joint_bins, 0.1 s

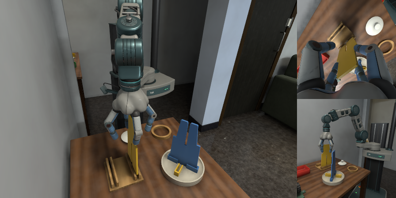R joints 53 -24 21 97 0 62 -108, 505 -330 182, 0 0 -100, 20 98 0, 93, tips 0 -56 157, 43 0 161, 0 56 157, -43 0 160. Torso joints 585. Base. Camera 896 -535 535, -73 50 -46, 56 83 3

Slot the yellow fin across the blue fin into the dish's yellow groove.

125 131 123 121 128 139 139 146 128 128 128 128 128 128 128 128 128 128 128 128 128 128 128 128
